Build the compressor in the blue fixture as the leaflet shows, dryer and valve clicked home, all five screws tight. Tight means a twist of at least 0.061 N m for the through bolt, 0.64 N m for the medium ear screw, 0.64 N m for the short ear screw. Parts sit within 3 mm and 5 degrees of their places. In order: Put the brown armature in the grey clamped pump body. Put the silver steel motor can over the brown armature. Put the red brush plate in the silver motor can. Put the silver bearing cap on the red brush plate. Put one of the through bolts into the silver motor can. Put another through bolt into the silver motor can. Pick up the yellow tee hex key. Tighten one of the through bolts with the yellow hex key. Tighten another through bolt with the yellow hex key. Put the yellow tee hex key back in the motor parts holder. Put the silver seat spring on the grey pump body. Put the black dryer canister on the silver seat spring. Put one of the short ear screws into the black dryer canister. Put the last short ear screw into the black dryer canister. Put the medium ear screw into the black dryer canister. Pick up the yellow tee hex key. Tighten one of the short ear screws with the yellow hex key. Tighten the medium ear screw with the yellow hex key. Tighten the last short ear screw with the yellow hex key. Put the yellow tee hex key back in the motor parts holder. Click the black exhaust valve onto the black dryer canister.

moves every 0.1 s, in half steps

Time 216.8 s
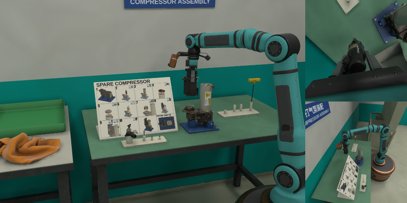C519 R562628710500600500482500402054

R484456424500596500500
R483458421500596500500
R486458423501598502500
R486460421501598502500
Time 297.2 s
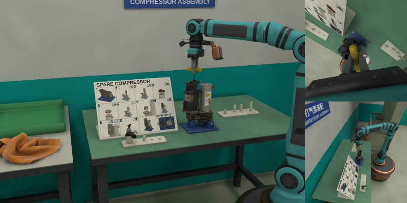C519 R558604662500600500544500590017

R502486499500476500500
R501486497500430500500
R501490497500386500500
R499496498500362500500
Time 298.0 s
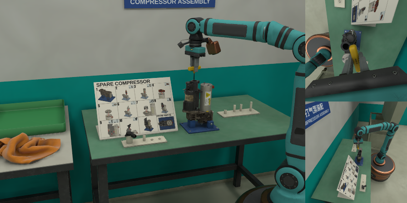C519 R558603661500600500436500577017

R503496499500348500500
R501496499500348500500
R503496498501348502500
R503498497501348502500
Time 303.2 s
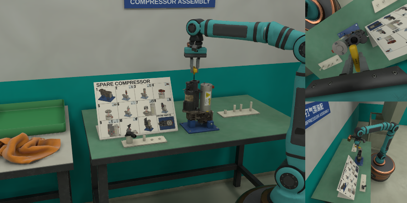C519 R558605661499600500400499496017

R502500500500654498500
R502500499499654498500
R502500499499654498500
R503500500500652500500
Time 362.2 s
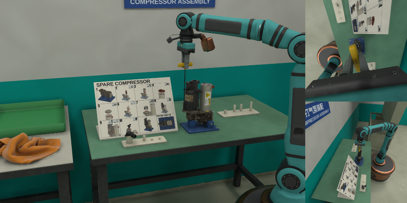C519 R544596650500600500463500593017

R504484500
hold
R503486497
hold
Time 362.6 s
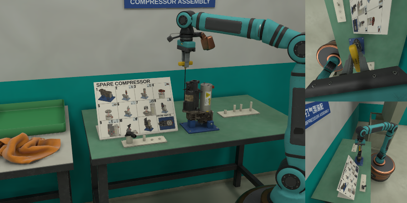C519 R545594650500600500461500592017

hold
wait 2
R503486493500498500500
R503478484500492500500
R501474468500472500500
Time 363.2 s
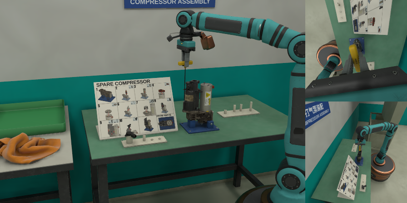C519 R544593649500600500460501592017

R502476455502450501500
R503480451500426500500
R506486453499412502500
R509490460499402502500
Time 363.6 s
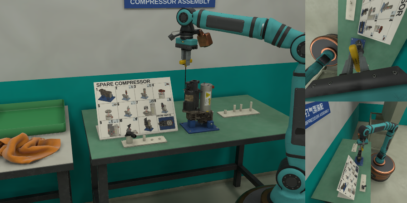C519 R544590642501600500433500574017

R510494468499400501500
R512494474501398502500
R512496478501398502500
R513496481501396502500
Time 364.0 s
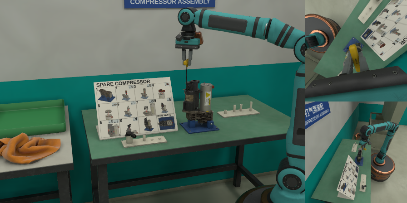C519 R546590638500600500404500529017

R514498483500396500500
R514498484500396500500
R514498486500398500500
R514498488500398502500
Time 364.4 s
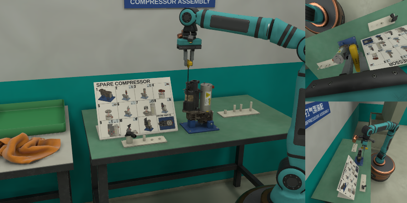C519 R547590636500600500403500474017

R515500490499398502500
R515500491499396502500
R514502492500396500500
R515500494500396500500
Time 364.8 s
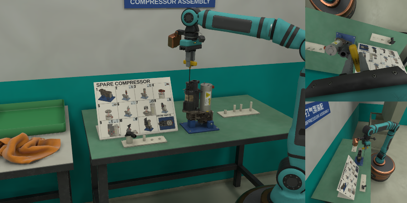C519 R549590634500600500431500428017

R514500495500396500500
R517500496500396500500
R516502496500396500500
R516504497500396500500
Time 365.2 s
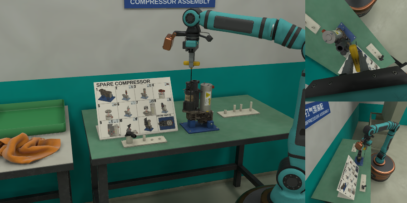C519 R551591634500600500480500402017

R516504499498398500500
R516504501498398500500
R516504501500398502500
R516504503500396502500
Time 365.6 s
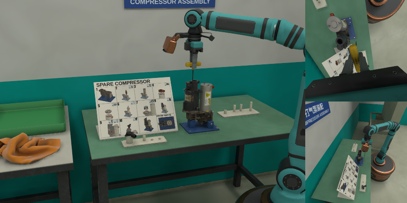C519 R553592634500600500534500406017

R516502504500396500500
R516504504500396500500
R516504505500396500500
R517506505500396500500
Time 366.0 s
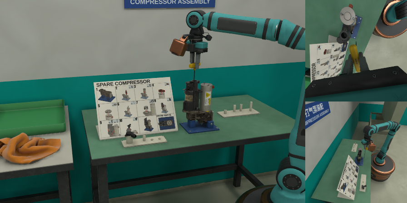C519 R555593635500600500579500438017

R517506509500396500500
R518506511500396500500
R517508515500396500500
R518508516500396500500
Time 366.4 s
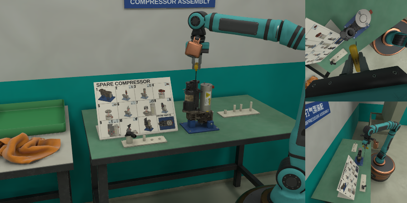C519 R557594636500600500599500489017

R518510520500398500500
R519512527500398498500
R521514534502400498500
R520516544503412499500
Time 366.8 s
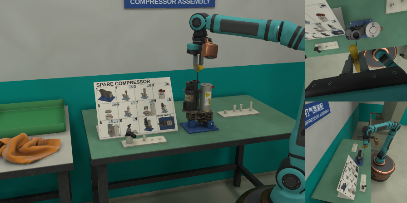C519 R560596640500600499590500543017

R521518550500430500500
R515524540500454500500
R510530526
R506524511
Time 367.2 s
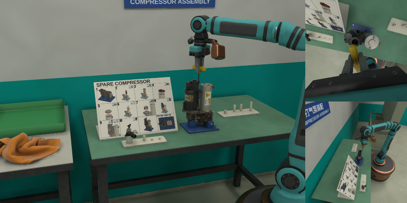C519 R562600647500600499573501568017

hold
hold
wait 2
R500498500
R499500499
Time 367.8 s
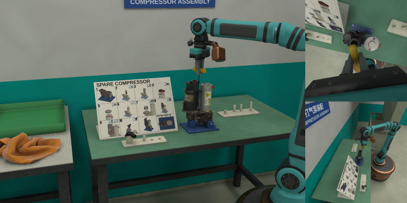C519 R562602647500600500572500569017

hold
hold
R501498499501498501500
hold
hold
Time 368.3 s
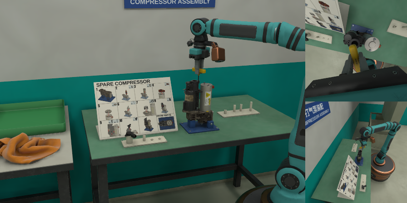C519 R562603647500600500572500570017

R503498500500500500500
hold
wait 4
R503498497
R503502497
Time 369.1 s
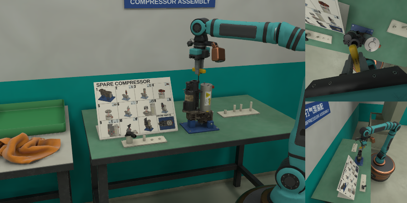C519 R562603647500600500572500570017

R503506497
R504508499
hold
hold
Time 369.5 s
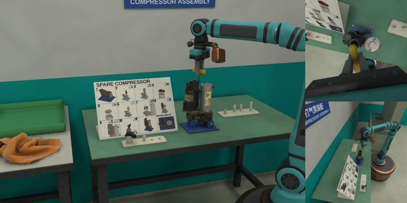C519 R562603647500600500572500570017

R501502499
hold
hold
R503498500
R503496500500506500500
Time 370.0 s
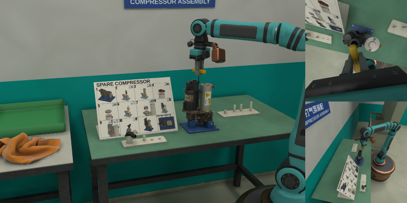C519 R562603647500600500572500570017

R503494500500540500500
R503496500500574500500
R504500498500572500500
R503504500500548500500
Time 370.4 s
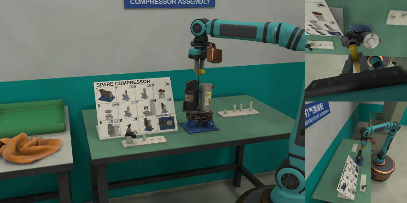C519 R562603647500600500588500548017

hold
R503502499
hold
hold
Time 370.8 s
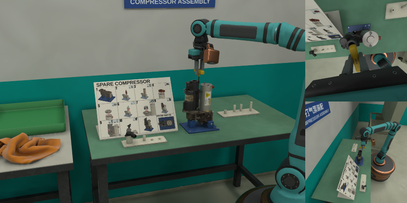C519 R562604647500600500592500540017

hold
R503498499500546500500
R503500499500590500500
R503500499500630500500
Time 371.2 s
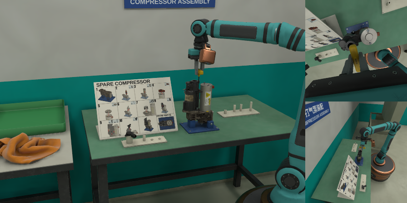C519 R562604647500600500599500515017

R502500499500644500500
R504500498500648500500
R504500499500650500500
R504500499500652500500
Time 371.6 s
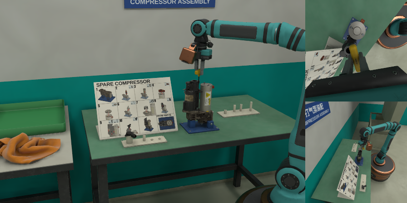C519 R562604647500600500581500441017

R503500498500652500500
R501500499501652499500
R501500498501652498500
R503500499501652498500
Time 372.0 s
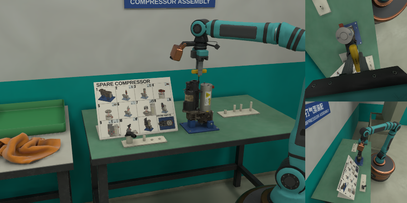C519 R562604647500600500512500401017

R502500498500650500500
R504500498502650500500
R504500497502650500500
R502500499501652497500
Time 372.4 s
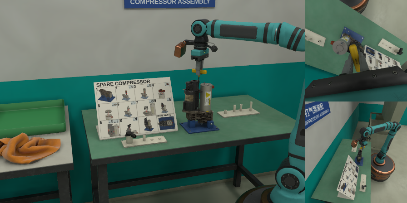C519 R562604647499600500445500416017

R502500499499652498500
R501500499500652497500
R503500499501652498500
R503500499501652498500
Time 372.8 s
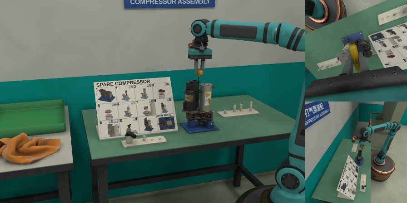C519 R562604647500600500400500492017

R502500498500652498500
R502500500500650498500
R502500500500650498500
R504500498499650498500
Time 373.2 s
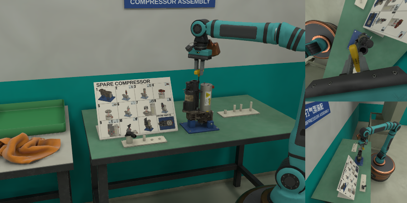C519 R562604647500600500425500566017

R503500498500652500500
R504500498500652500500
R503500499498652499500
R502500501498650499500
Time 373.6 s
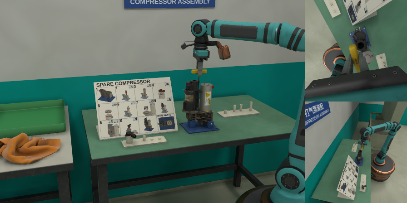C519 R562604647499600500497500600017

R502500500498618500500
R502500498500576500500
hold
hold
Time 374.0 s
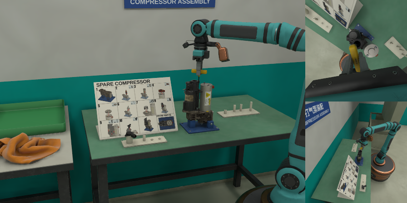C519 R562604647500600500538500593017

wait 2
R502498499
R502496499
R502492499
R502486499500492500500
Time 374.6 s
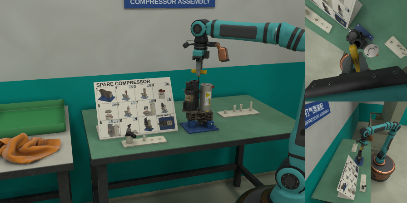C519 R562604647500600500539500592017

R502484499500454500500
R504486498500410500500
R502492499500374500500
R502496500500358500500
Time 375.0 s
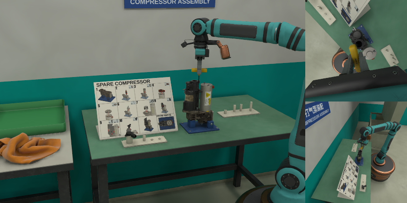C519 R562602647500600500514500599017

R502498500500352500500
R502498498502350500500
R503498499502350501500
R501496498502348501500
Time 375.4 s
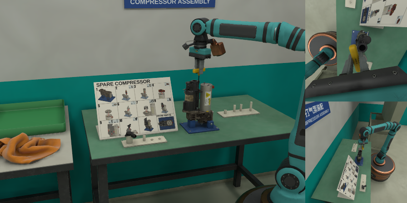C519 R562602647500600500432500573017

R501496499500348500500
R502496499500348500500
R504498498500348500500
R503498497500350502500
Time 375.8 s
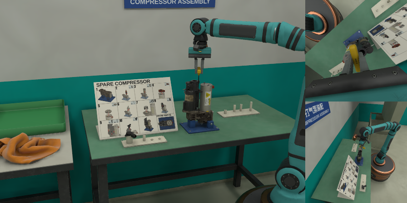C519 R562602647501600500400501501017

R504498498500348502500
R502498498500348502500
R503496499500348500500
R501496498500350500500
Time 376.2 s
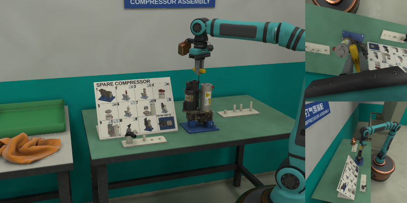C519 R562602647500600500430500428017

R503496497500350500500
R503498498498348501500
R504498499498348501500
R502498500498348500500
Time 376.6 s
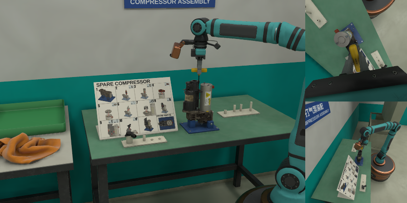C519 R562602647500600500503500400017

R502498500500348500500
R502498499500348500500
R503498499500348500500
R503496500500350500500
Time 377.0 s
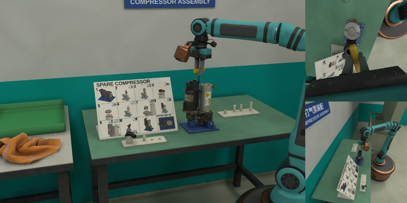C519 R562602647500600500575500434017

R503498500500350500500
R502498499499350498500
R502500499499376498500
R502500500500420498500
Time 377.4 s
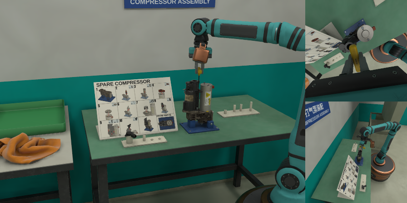C519 R562603647500600500600500506017

hold
R502498498500486500500
hold
hold
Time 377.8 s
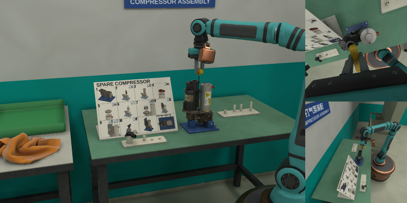C519 R562603647500600500597500523017

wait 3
R502500499
R502504499
R502508499
hold
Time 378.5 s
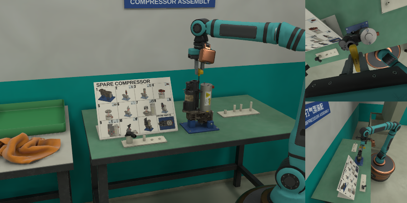C519 R562603647500600500597500523017

R502504499
hold
hold
R502500499500544500500
R502500499500590500500
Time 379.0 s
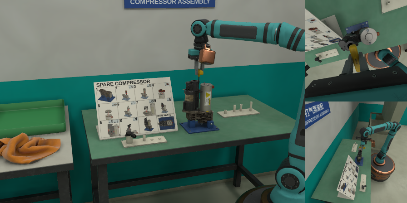C519 R562604647500600500598500520017

R502500498500630500500
R504500498500646500500
R504500500500650500500
R504500499500652500500
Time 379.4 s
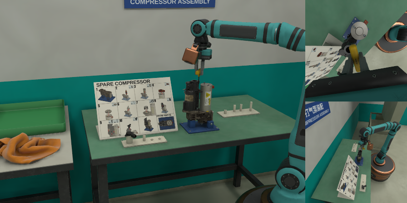C519 R562604647500600500592500460017

R502500499500652500500
R502500499500652500500
R501500498501652498500
R503500499501652498500
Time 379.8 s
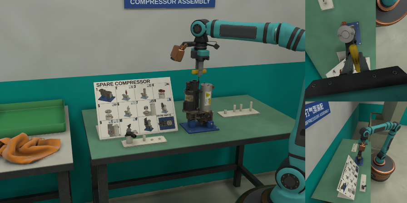C519 R562604647500600500525500403017

R502500499501652498500
R502500498500652500500
R504500497502652500500
R504500499502652499500
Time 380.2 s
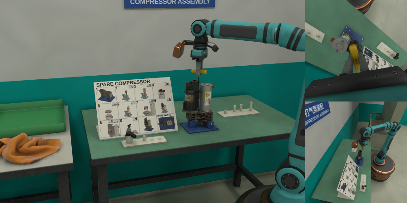C519 R562604647500600499456499410017

R502500499501652497500
R503500500500652497500
R503500500500652497500
R503500499501652498500
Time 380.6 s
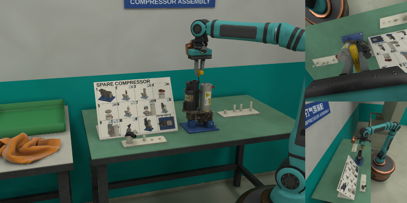C519 R562604647500600500402500480017

R502500498500652498500
R502500500500652498500
R502500500500652498500
R502500499499652498500
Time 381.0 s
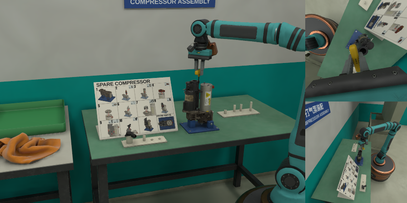C519 R562604647500600500412500548017

R502500499499652498500
R503500500499652499500
R503500499500650500500
R503500499500650500500
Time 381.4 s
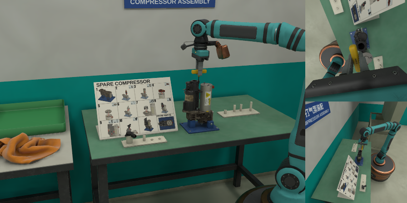C519 R562604647500600500485500599017

R502498498500622500500
R502498500500580500500
R502494500
R504488499
